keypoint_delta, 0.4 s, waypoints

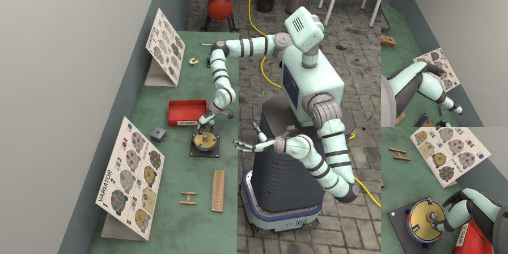R 35 1191 1092, 0 100 -7, -97 -1 -26, 28, tips 13 12 104, 13 67 105, 5 37 62. L 172 944 855, -69 -15 71, 72 -26 65, 81, tips 13 10 103, 18 -89 104, 3 -89 105. Base. Camera 1290, -2 73 69, 100 3 0

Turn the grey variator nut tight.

R528447587486476398492473422t499500500i500500500m500500500 L500500500 B500500500
